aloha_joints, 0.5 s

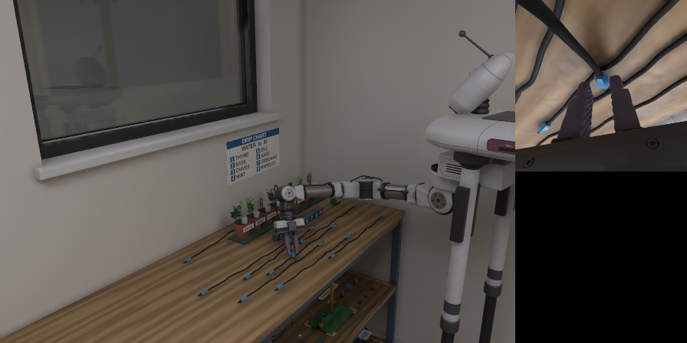R joints 9 79 -83 82 102 -91 99, 660 347 889, -36 18 -92, -44 -90 -1, 20. Torso joints 652. Base. Camera -434 1386 1660, 75 -60 -28, -63 -77 -3
[0.165, 1.384, -1.457, 1.440, 1.776, -1.589, 1.729, 0.18, 0.652, 0.000, 0.000, 0.000]

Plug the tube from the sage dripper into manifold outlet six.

[0.140, 1.388, -1.462, 1.405, 1.781, -1.581, 1.717, 0.18, 0.653, 0.000, 0.000, 0.000]
